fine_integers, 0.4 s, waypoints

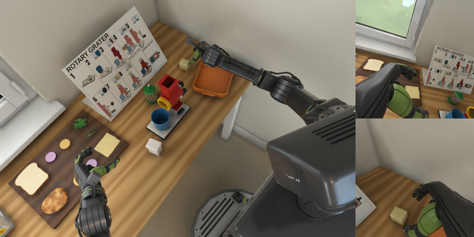R 655 -379 98, 51 18 -84, 34 -94 0, 66, tips 15 6 124, 24 87 125, 6 87 125, -10 41 66, -22 39 59. L 508 212 264, 33 -74 -58, -91 -41 0, 81, tips 15 1 125, 24 -95 125, 6 -95 126, -10 -40 66, -21 -39 59. Base. Camera 125 211 1003, 36 -30 -88, -73 -68 -6
65542,-37861,9816,-28806,-5067,-8458,6605,1475,605,12429,2398,8728,12501,632,8693,12482,-1004,4073,6555,-2150,3938,5946,50820,21233,26426,20309,-13150,10462,8078,1506,102,12451,2399,-9501,12548,625,-9452,12569,-972,-4003,6582,-2098,-3906,5948,0,0,0

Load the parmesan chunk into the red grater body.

69986,-36360,3232,-29235,-3903,-8531,6644,1479,584,12426,2396,8744,12501,626,8733,12469,-1007,4078,6532,-2084,3949,5886,50832,21271,26418,20309,-13153,10460,8150,1515,139,12458,2403,-9482,12551,621,-9448,12573,-978,-4018,6536,-2162,-3880,5960,4,-2,2
